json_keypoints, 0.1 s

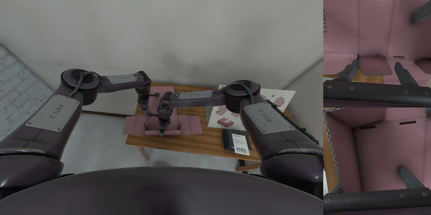R 438 4 18, -4 12 -99, 100 0 -4, 99. L 571 114 50, -4 0 -100, -100 0 4, 83. Base. Head 0 55. Camera 125 0 711, 57 0 -82, 0 -100 0
{"right": {"points": [442.2, -10.1, 136.6, 378.4, 4.5, 19.7, 497.1, 4.5, 15.3]}, "left": {"points": [575.6, 113.5, 169.6, 519.3, 113.4, 51.8, 622.2, 113.7, 47.6]}, "base": [0.0, 0.0, 0.000], "head": [0.001, 0.960]}

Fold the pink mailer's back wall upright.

{"right": {"points": [446.5, -11.4, 127.3, 378.4, 3.3, 12.7, 497.7, 3.7, 4.3]}, "left": {"points": [571.5, 113.2, 174.6, 514.3, 113.2, 57.5, 616.2, 113.5, 52.1]}, "base": [-0.1, 0.0, 0.000], "head": [-0.001, 0.959]}
